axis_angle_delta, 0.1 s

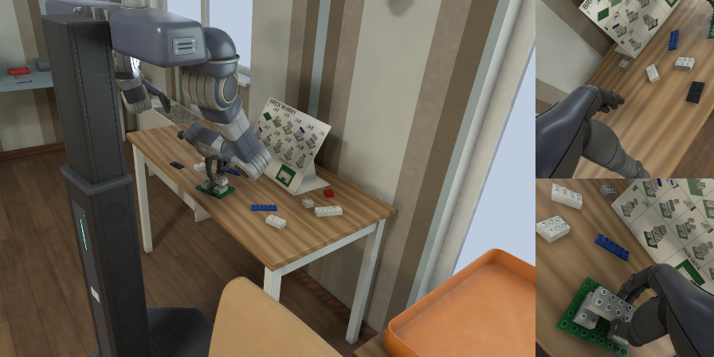R 387 147 61, 0 0 -100, 99 14 0, 26, tips 15 26 124, 24 66 126, 6 67 125, -10 43 56, -22 42 51. L 399 583 202, 0 0 -100, -83 56 0, 96, tips 15 12 123, 21 -106 124, 4 -106 125, -13 -107 122, -28 -104 102. Base. Camera -472 -901 765, 66 59 -46, 69 -72 6

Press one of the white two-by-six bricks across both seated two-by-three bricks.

right position: 0.0 0.0 -0.4; rotation: 0.79 -0.57 0.23 0.1; gripper: 1.1; thumb: 0.3 2.4 -0.8; index: -0.2 -1.4 -0.4; middle: 0.0 -1.1 -0.4; ring: 0.0 0.0 0.0; little: 0.1 -0.1 0.1
left position: 0.0 0.0 0.0
base: 0.0 0.0 0.0
